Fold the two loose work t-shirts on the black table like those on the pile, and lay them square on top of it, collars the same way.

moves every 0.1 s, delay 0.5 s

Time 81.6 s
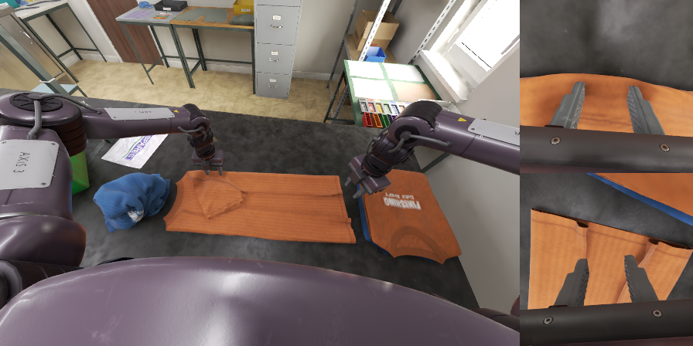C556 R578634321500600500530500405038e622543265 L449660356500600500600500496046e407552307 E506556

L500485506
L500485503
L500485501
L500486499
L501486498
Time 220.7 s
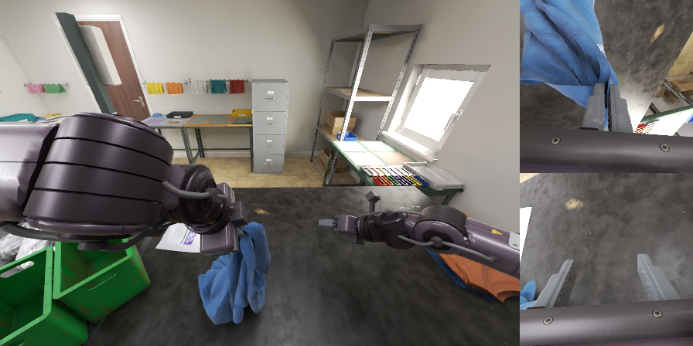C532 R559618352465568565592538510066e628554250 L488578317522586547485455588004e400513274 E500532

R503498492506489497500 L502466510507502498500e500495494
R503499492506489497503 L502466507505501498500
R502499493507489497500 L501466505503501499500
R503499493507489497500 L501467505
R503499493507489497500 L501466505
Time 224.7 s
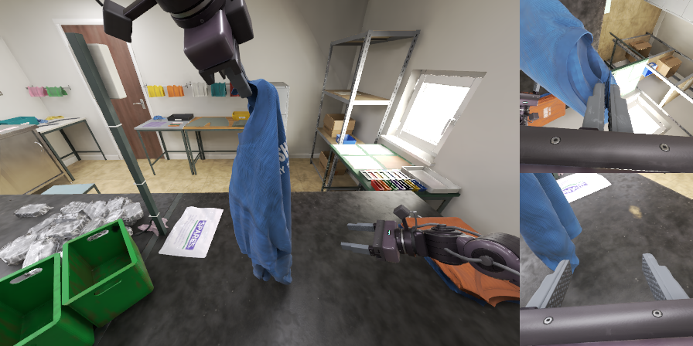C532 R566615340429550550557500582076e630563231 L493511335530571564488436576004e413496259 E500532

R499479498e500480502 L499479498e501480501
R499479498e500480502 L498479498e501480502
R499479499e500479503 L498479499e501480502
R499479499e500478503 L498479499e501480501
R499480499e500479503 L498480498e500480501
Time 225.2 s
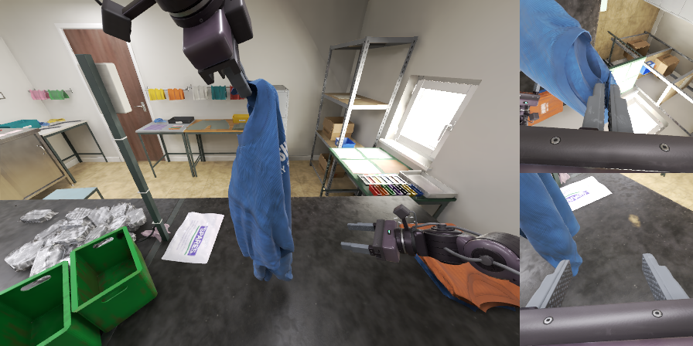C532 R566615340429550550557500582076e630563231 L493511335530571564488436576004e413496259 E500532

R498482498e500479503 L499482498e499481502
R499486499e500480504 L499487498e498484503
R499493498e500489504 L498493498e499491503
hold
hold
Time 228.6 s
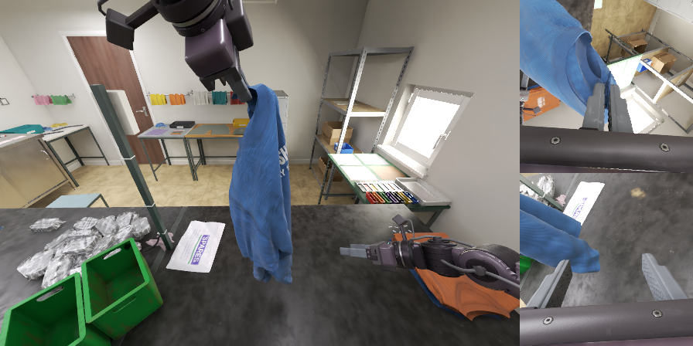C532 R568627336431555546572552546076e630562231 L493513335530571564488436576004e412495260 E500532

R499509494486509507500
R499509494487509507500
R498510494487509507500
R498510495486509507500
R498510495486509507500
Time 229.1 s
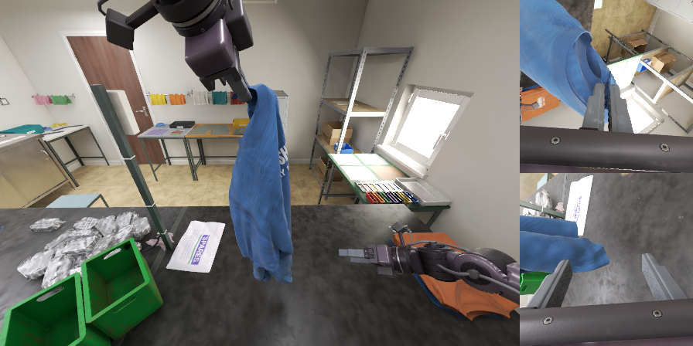C532 R568634333430558542568572513076e630561234 L493513335530571564488436576004e412495260 E500532

R499510495486509507500
R498509495486509507500
R498510494487510507500
R498510495487511506503
R498510495486511505500
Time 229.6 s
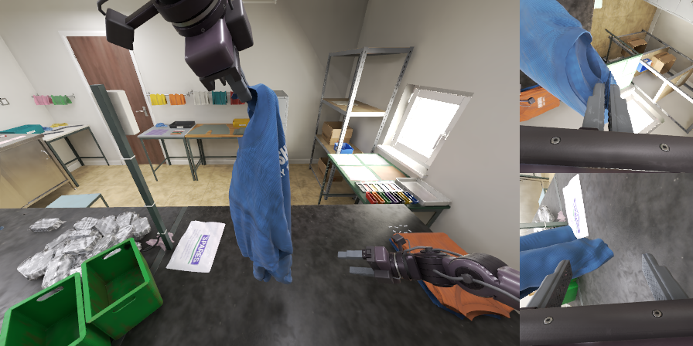C532 R568639331429559539558580485076e630561236 L493513335530571564488436576004e412495260 E500532

R498511495486510504500
R497511495486510504500
R496511495486510505500
R496511495486511505500
R495511495486511505503
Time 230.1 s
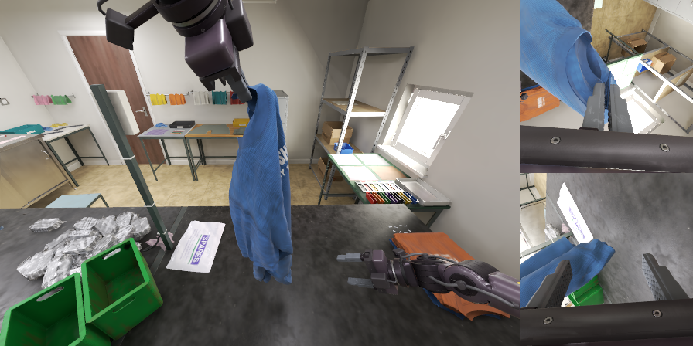C532 R568645329429560537542578454076e630561238 L493513335530571564488436576004e412495260 E500532

R495511495487510505500
R495511495487510504500
R494512495486511504500e497505508
R494512496486511505500
R494512495486510505500
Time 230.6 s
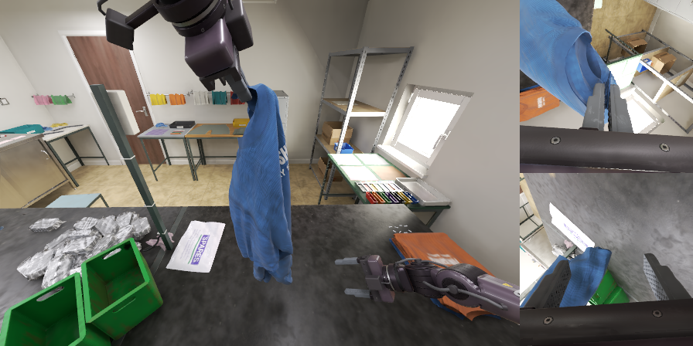C532 R566653327430563534521563425082e629561242 L493513335530571564488436576004e412495259 E500532

R494510496486510505503
R493511496487510504500
R493511496488510504504
R494510496488509504500
R494509496489508504500
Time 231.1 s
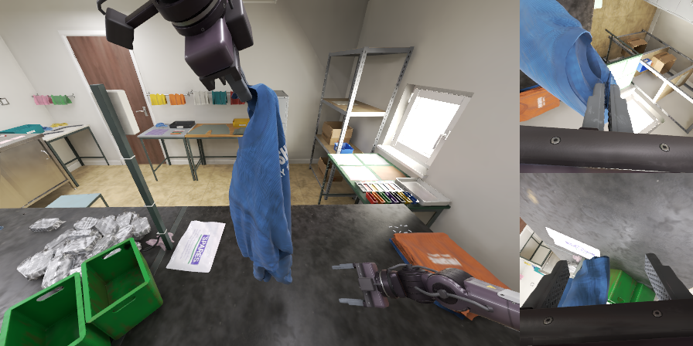C532 R564659325431565531501544410082e629563246 L493512335530571564488436576004e412495259 E500532

R494508496490508503500
R495507497491507503500
R495506497492506503500
R496506497494505502500
R496505497495504501500
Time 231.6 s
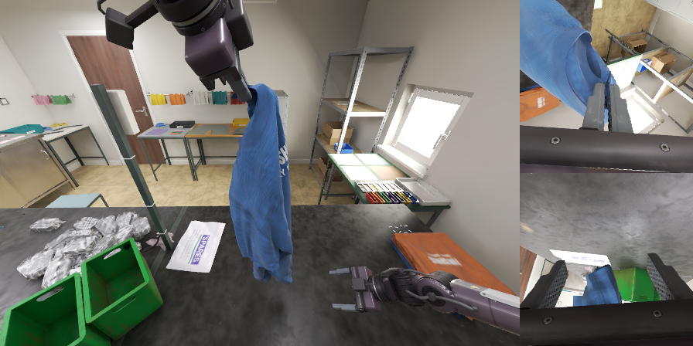C532 R561665323431567527481520404086e628565250 L493512335530571564488436576004e412495259 E500532

R497503498495503501500
R498501499497502501500
hold
hold
hold
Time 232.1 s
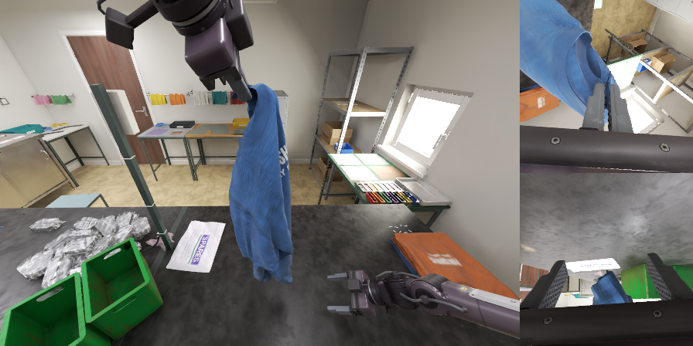C532 R559670322430567525469503405086e627567253 L493512335530571564488436576004e412495259 E500532

hold
hold
R498499499
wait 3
R496500500501500502500
R492500502502500504500
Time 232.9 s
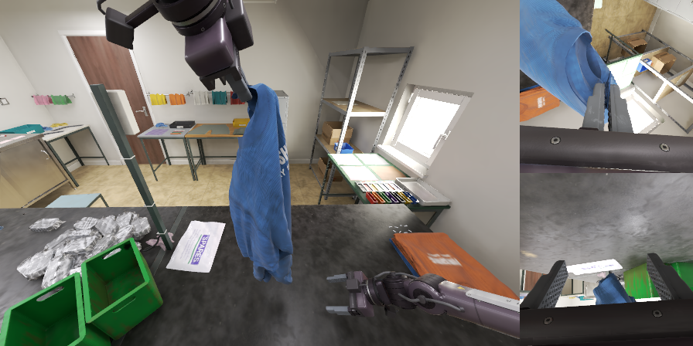C532 R558670322430567524467499406086e626567254 L493512335530571564488436576004e412495259 E500532

R487501503502499506500
R483501505503499508500
R480501506503499509500
R479501506503499509500
R478501506504500509500
R477501506504500509500
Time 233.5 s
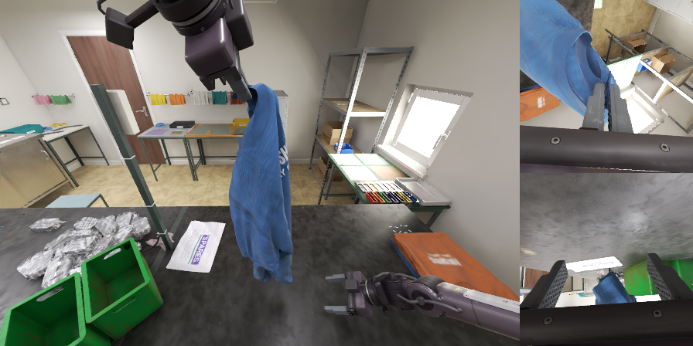C532 R556671323427564525467500406086e625569256 L493512335530571564488436576004e412495259 E500532

R476501506504499510500e488517515
R476500506504499510500
R476501506503499509500
R475501507503499509500
R474501507502500506500
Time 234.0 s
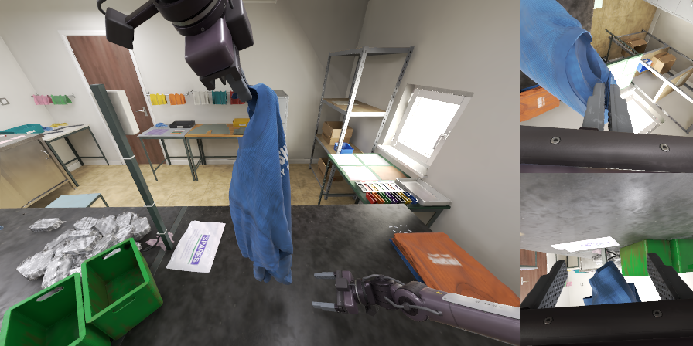C532 R546672326418551527468500405086e622575261 L493512335530571564488436576004e412495259 E500532

R474501507
R474501507
R475502506
R479502505
R485501504
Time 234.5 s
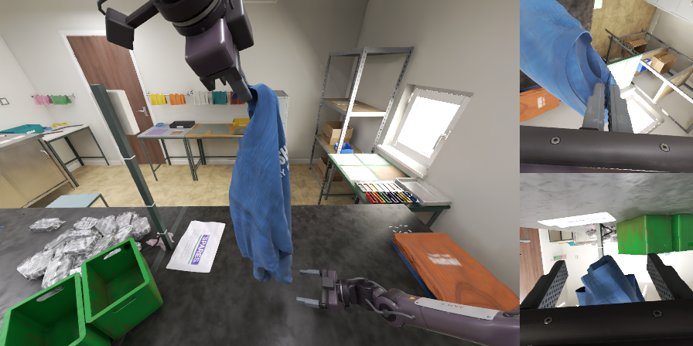C532 R533673331410533528470500404086e616586267 L493513335530571564488436576004e413495259 E500532

R492500501
hold
hold
hold
R499497499501500500474
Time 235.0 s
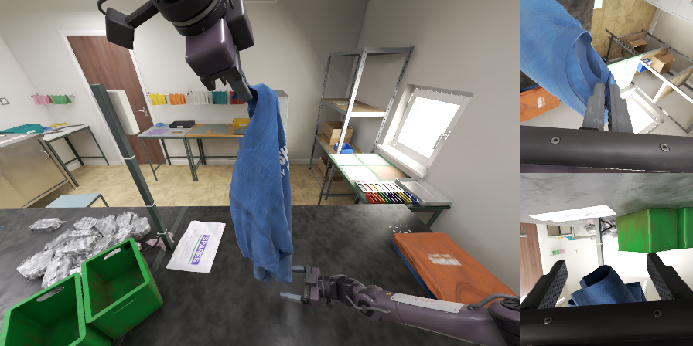C532 R520674335409531528470500405086e610591272 L493513335530571564488436576004e413495259 E500532

R498496500500500500460
R498495500500500500460
R498495499500500500460
hold
R499499499500500500460
R499499499500500500460
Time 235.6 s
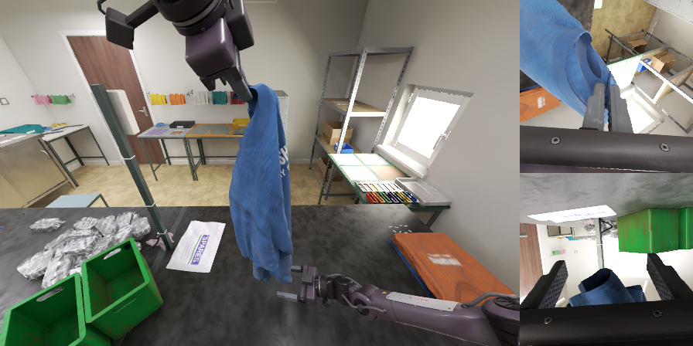C532 R518674335409531529470500405086e609591273 L493513335530571564488436576004e413495259 E500532

R499499499500500500460
R499499499500500500490
R499499499500500500490
R499500499500500500490
R499500498501500500490
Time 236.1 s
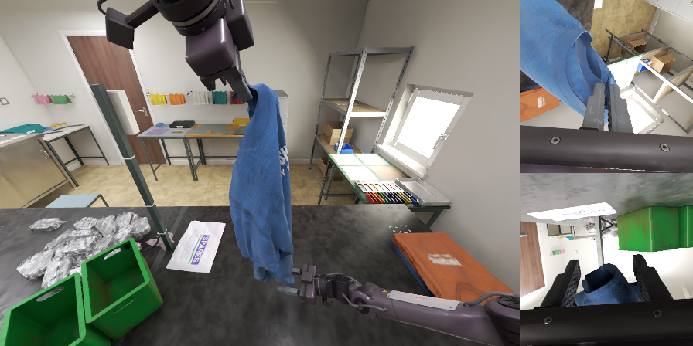C532 R518673336409531529470500405049e609591273 L493513335530571564488436576004e413495259 E500532

R500499498501500500490
R500499499500500500490e498498504
R499499499500500500492
R499499499500500500495
hold
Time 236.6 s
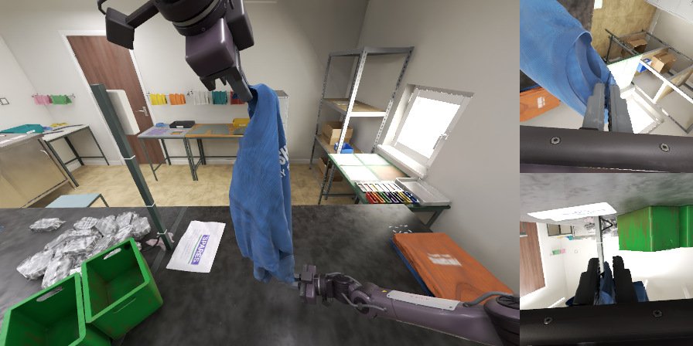C532 R518673336409531529470500405026e609591273 L493513335530571564488436576004e413495259 E500532

R499499499500500500492
R499499499500500500490
R499499499500500500493
R500499499500500500495
hold
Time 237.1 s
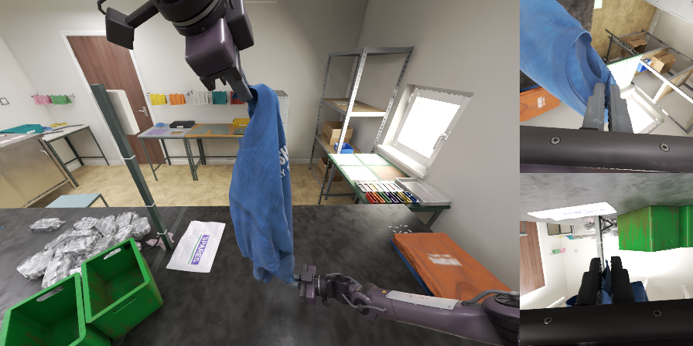C532 R518673335409531529470500405016e609590274 L493513335530571564488436576004e413495259 E500532

hold
hold
hold
hold
hold
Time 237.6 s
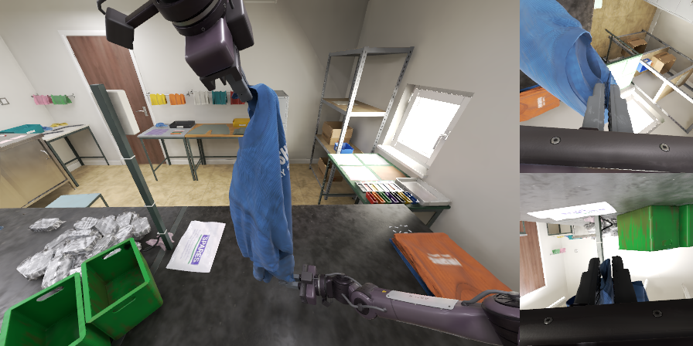C532 R518673336409531529470500405011e609590274 L493513335530571564488436576004e413495259 E500532

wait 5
R505495498501500498500 L492502498
R513490497503500497500 L485505499500500499500
R518486497503500497500 L480507499
R520485497503500497500 L477509498500500499500
R523481497505500496500 L474511498500500498500
R527479496505500495500 L471513499500501498500
R530476496505500495500 L468515499499501499500
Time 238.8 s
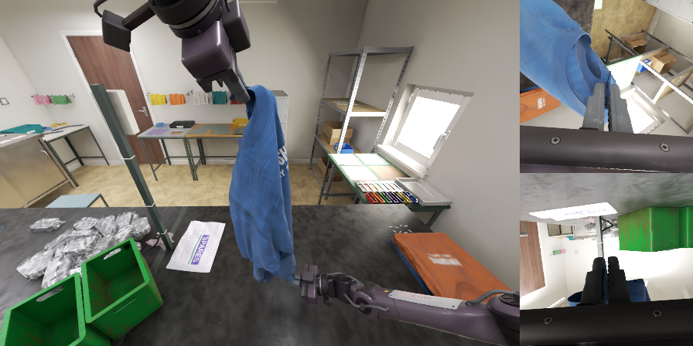C532 R520671335410532529470502405003e610589273 L491513335530571564488436576004e411496259 E500532

R531473496506500494500 L466518499499501499500e473521493
R533470496507500493500 L464521499499501498500e471524491
R534467496507500493500 L463524498499501498500e471528491
R532465496507500493500 L464526498499501498500
R529464497508500493500 L466527499
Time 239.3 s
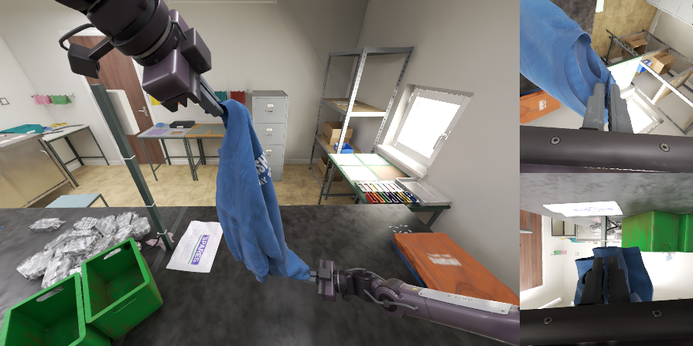C532 R533662334413536532470511405003e619579266 L478520335532570563487437577004e399503258 E500532

R526464498508500493500 L469528499499501498500
R524464498507501493500 L472529499499501498500
R520463498507501492500 L476529498499501498500
R517462498508500492500 L479530497
R513462498508500493500 L483531497499501498500
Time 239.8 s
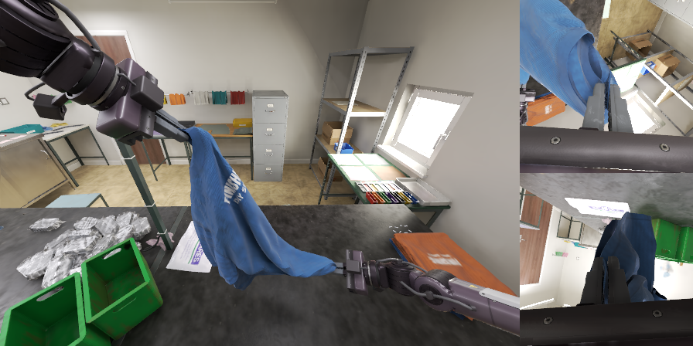C532 R552644333418543538472528408003e628566250 L459533335536571561487439578004e384518254 E500532

R509462499507500493500 L487531497
R505461500506501492500 L489533497
R502460500505502492500e499502487 L490535497
R499459500503502491500e498504494 L492537496
R497457500502502491500 L492539496
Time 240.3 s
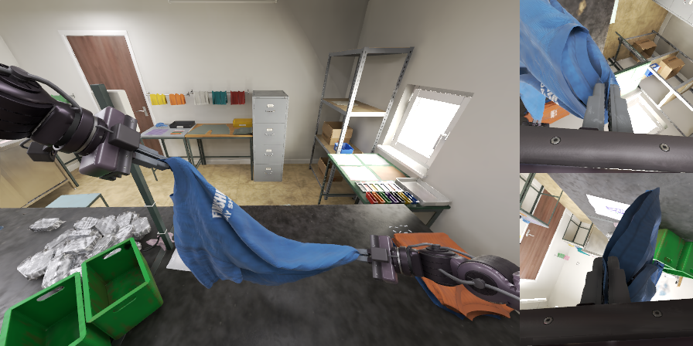C532 R564624332425548546476544414003e631560231 L446550335539571559486441580004e373535248 E500532

R496456500502503490500 L492541496
R494456500502503490500 L493543496500500499500
R492455500502503491500 L494543497
R490454501502503491500 L494543497
R490454501502503490500 L495543497
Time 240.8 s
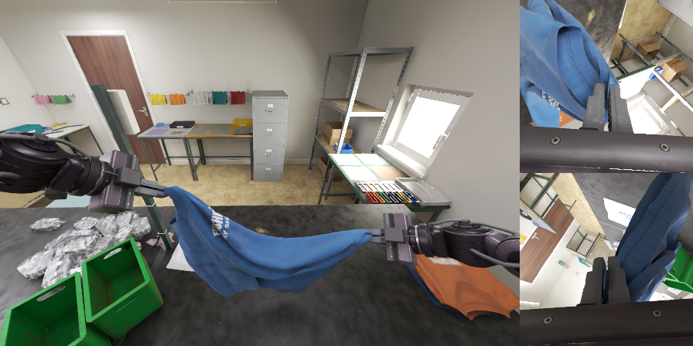C532 R566602333435555552482555419003e630560222 L441570334540571558486442580004e369549242 E500532

R489454501502502490500 L496542497e501513489
R488455501502503490500 L497541498e501510492
R487456501502503491500 L499539498
R487458500502503491500e489471539 L501537498499501498500
R487461500502503491500e486464532 L503536497497503496500
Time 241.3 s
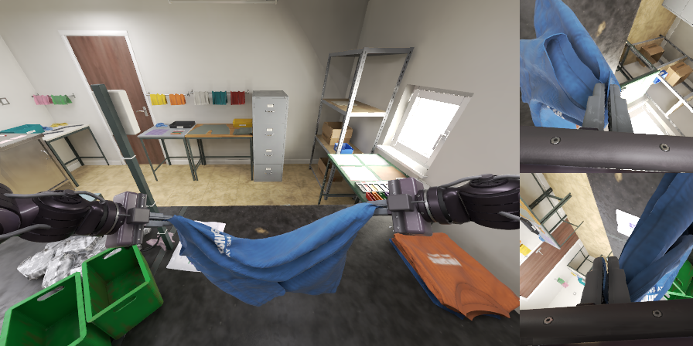C532 R562578334450564558488561422003e631558229 L437594333541570558486442580004e368560234 E500532

R485462500501502493500e485458520 L507535497496504495500
R483463500501501496500e484457510 L512535497496504494500
R480464500e483460505 L517535498496504493500
R477464500501500499500e480459502 L521535498495504493500e502491532
R473466500e477458499 L524534499495504494500e504497536
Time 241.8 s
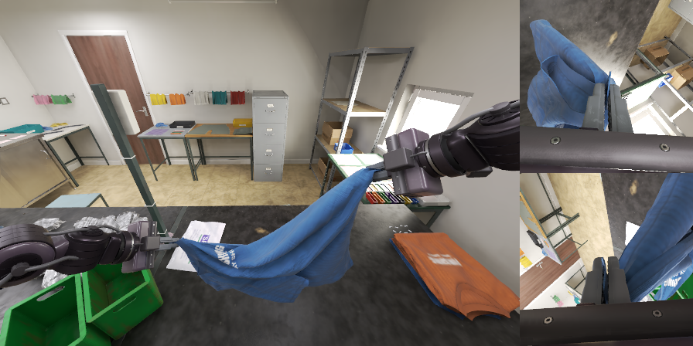C532 R555554334465569563495566425003e628548250 L437616333543570557485443581004e368564229 E500532

R470467500e475461500 L529535498495504494500
R470469500e474468505 L529531498496504494500
R471473500e474472505 L526527499496503494500
R472476500e475474501 L525524499496503495500
R475479500e476478501 L524522499497503496500
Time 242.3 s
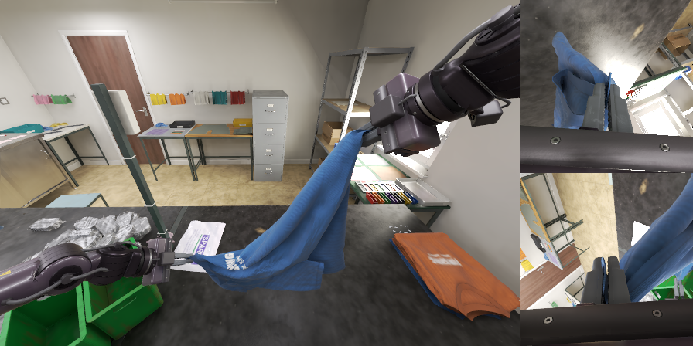C532 R544535335471571564498567425003e619525256 L445636333555569547486452587004e368560239 E500532

R478482499e479483504 L522518499498502496500
R480485499 L520515499498502497500
R484487499 L516512499498502498500
R487490499 L513510499498501498500
R493493499 L508506499
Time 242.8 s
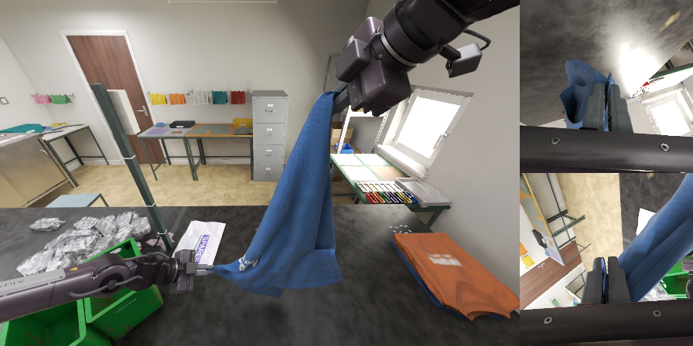C532 R528520336471571564498567425003e605507256 L460652333565566538487461591004e373562258 E500532

hold
hold
R502499497 L501499498
hold
hold
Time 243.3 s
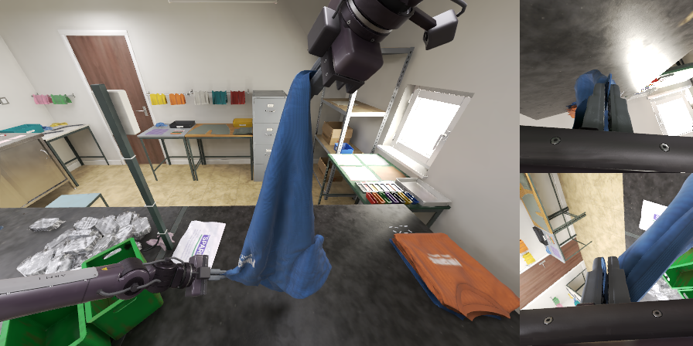C532 R518513337471571564498567426003e595500257 L469661333569564533488465593004e378567268 E500532

R502500499 L501499499
R503500498 L502499500
hold
hold
L501499498
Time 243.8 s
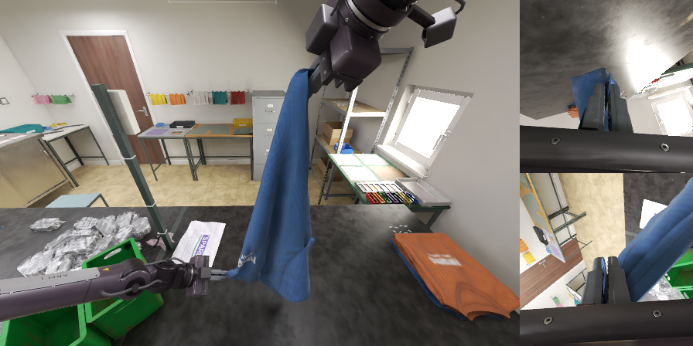C532 R518513337470571564498567426003e594499258 L469661333569564533488465593004e378567269 E500532

hold
hold
L501500499500501500535
hold
L501500499500500500500
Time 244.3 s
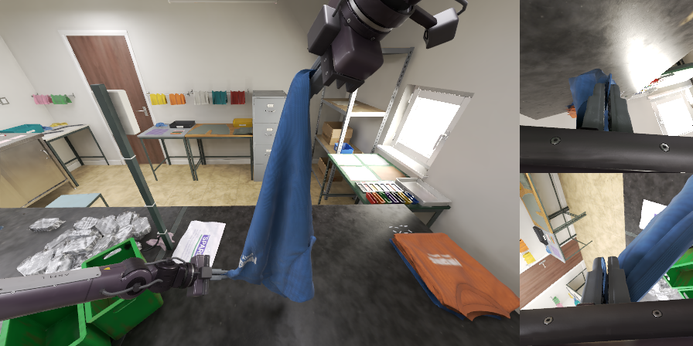C532 R518513337470571564498567426003e595500257 L469661333569564533488465593004e379567269 E500532

L500499499
hold
hold
hold
hold
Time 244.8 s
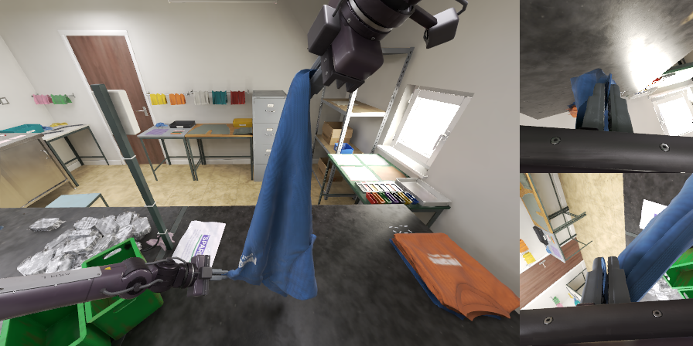C532 R518513337470571564498567426003e595500257 L470661333570564533489465593005e379567270 E500532

L499498498500500500527
L496495496
L494493495
hold
hold
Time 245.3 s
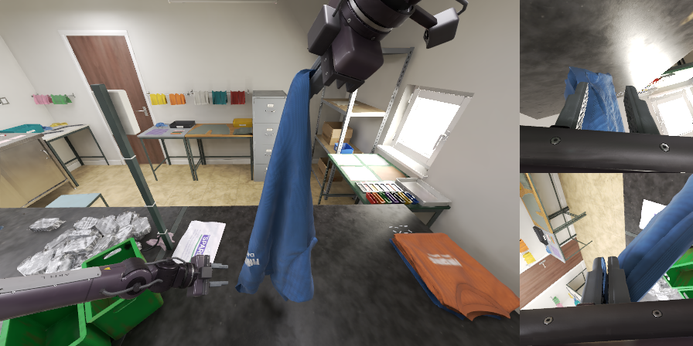C532 R518513337470571564498567426003e595500258 L470661333569564533488465593039e379567270 E500532

L501499499
hold
hold
hold
hold
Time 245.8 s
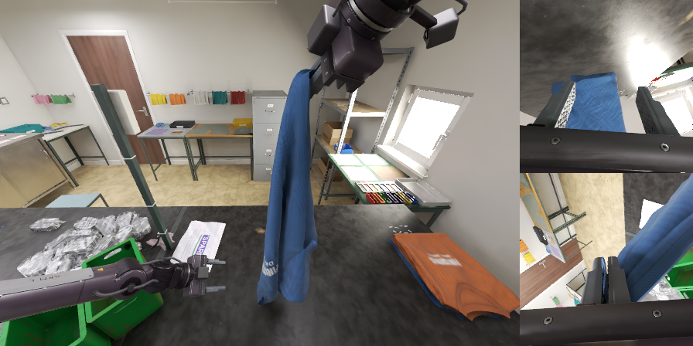C532 R518513337470571564498567426003e595500258 L468659332570564533488465593066e377566267 E500532

hold
hold
L500499499500500500503
L496495498
L490490497500500500507
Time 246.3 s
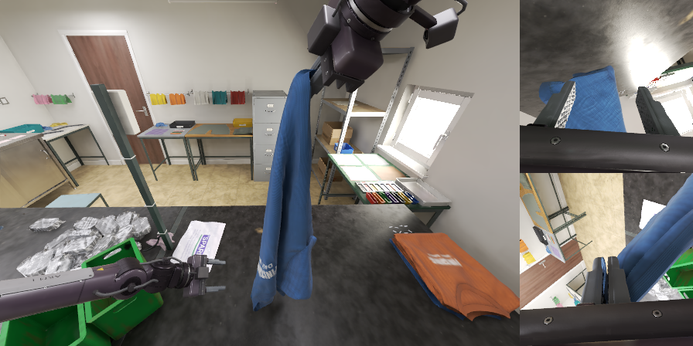C532 R518513337470571564498567426003e595500257 L468659332570564533488465593066e377566267 E500532

L485485495
L482483494500500500504e490496478
L480481495e490497475
L480481494500501500504
L480481495
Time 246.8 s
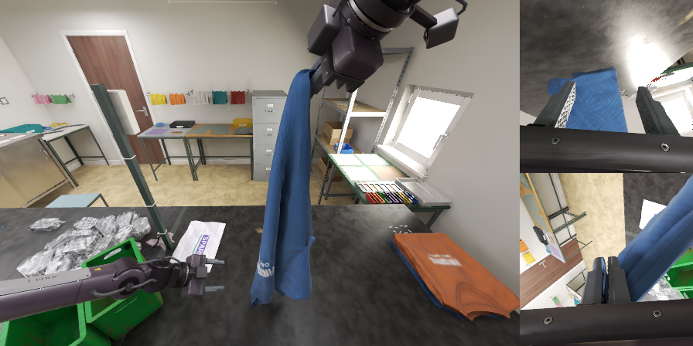C532 R518513337470571564498567426003e595500257 L466657332570564533488465593070e377566266 E500532

L481482495500500500505
L481482495
L482482495
L485484496
L489488496
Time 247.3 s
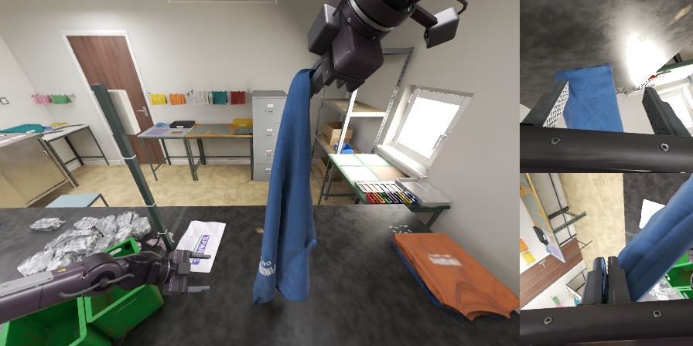C532 R518513337470571564498567426003e595500258 L455648330570564533489465593081e372563254 E500532

L494493498
L499498499500500500503
hold
hold
hold
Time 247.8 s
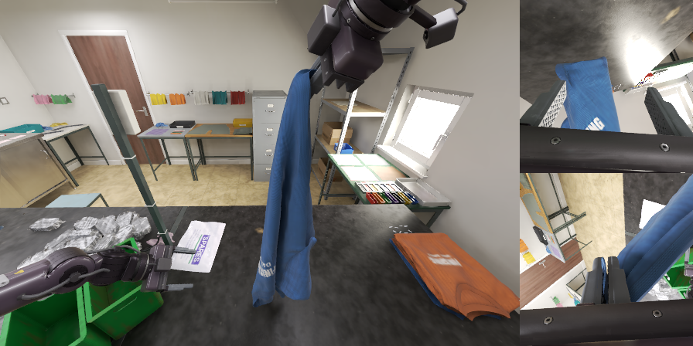C532 R518513337470571564498567426003e595500258 L445639328570564533488465593086e369561242 E500532

L501499498500500500503
hold
hold
hold
hold
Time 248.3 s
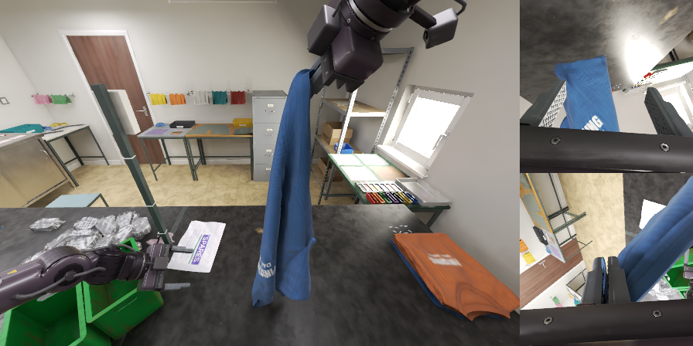C532 R518513337470571564498567426003e595500258 L444638327570564533488465593089e369561240 E500532

hold
hold
L502498499
hold
hold
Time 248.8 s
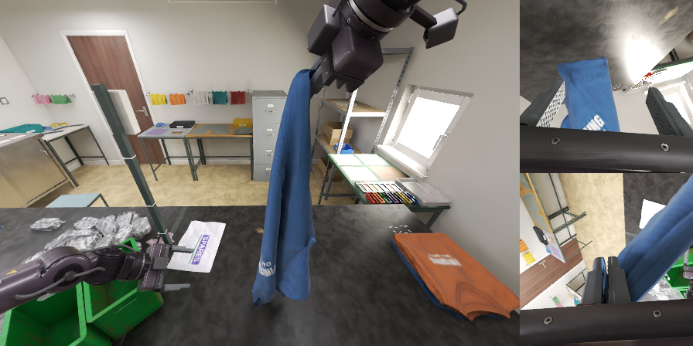C532 R518513337470571564498567426003e595500258 L444638327570564533488465593089e369561240 E500532

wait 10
R502499498500498499500 L501498498
R502499498501496497500 L501497499
R502499499502495496500 L502496500
R501499499503494495500 L502496499
R501499498503493494500 L502495499
R502499498503492493500 L502495500500500499500
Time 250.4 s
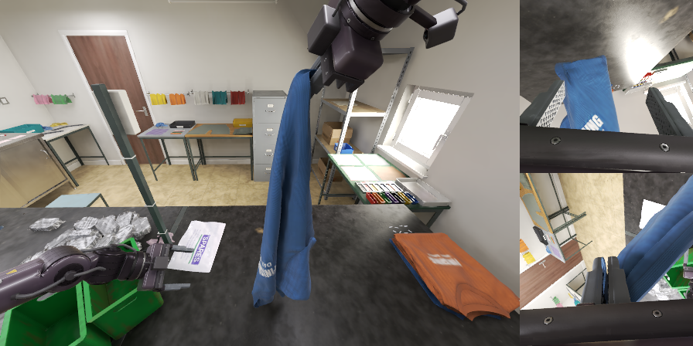C532 R519513337470571564499567426003e595500258 L444638327570564533488465593089e369561240 E500532

R502498498503491492500 L502494500
R502498498504490491500 L502493500499501499500
R501499498504490490500 L503492500
R501499498504489490500 L503493501500500499500
R502499498504489490500e496496496 L503493500
